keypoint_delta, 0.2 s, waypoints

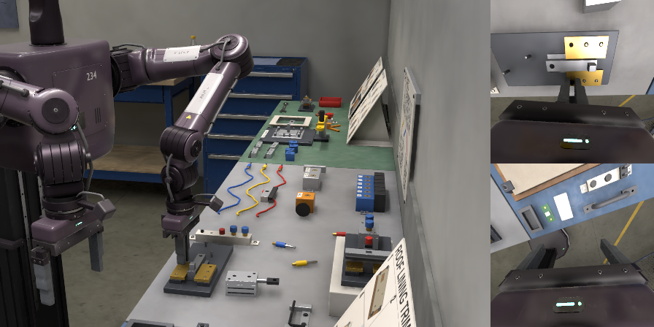R -289 483 864, 0 100 0, -43 0 -90, 110. L -152 642 1252, 0 100 0, -31 0 -95, 9. Base. Camera 694, 0 31 95, 100 1 0

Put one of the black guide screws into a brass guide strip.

R500500501500500500500499500 L500502501490500520509500479 B500500500
